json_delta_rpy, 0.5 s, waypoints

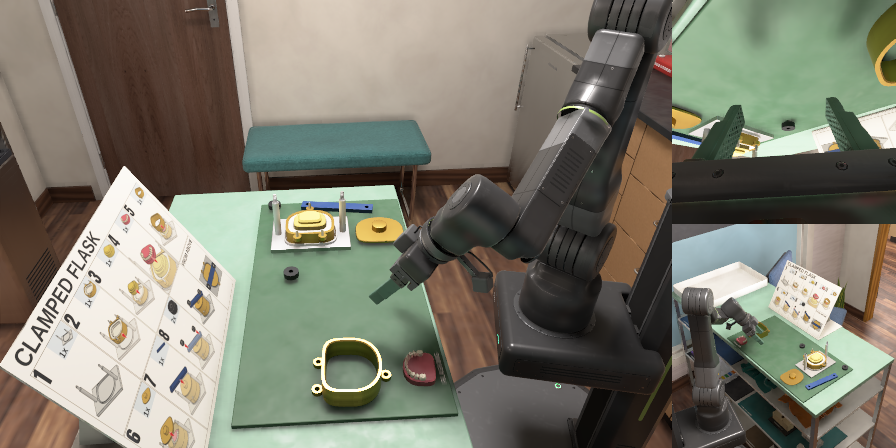R 398 215 94, 54 -20 -82, 35 94 0, 77. Base. Camera 353 864 652, 17 -81 -56, -98 -19 -2

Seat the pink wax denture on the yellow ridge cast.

{"arm": {"position": {"x": -95.0, "y": 104.4, "z": -13.9}, "rotation": {"roll": 0.4, "pitch": 0.9, "yaw": 27.2}}, "base": {"forward": 0.1, "left": 0.2, "turn_left": 0.0}}
